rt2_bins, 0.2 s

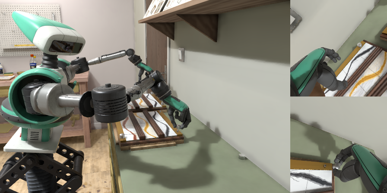R 576 -175 98, 0 0 -100, 90 -43 0, 15, tips 15 32 124, 24 61 125, 6 61 125, -10 41 57, -21 41 52. L 571 396 170, 0 1 -100, -95 32 0, 65, tips 15 -7 124, 24 -87 125, 6 -87 125, -10 -40 66, -21 -40 59. Base. Camera 247 -1042 463, 20 95 -25, 98 -21 -2

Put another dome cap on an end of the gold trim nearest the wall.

0 131 143 124 128 128 117 255 128 128 128 128 128 128 128 128 128 128 128 128 128 128 128 128 128 128 128 128 128 81 128 128 128 128 128 128 128 128 128 128 128 128 128 128 128 128 128 128
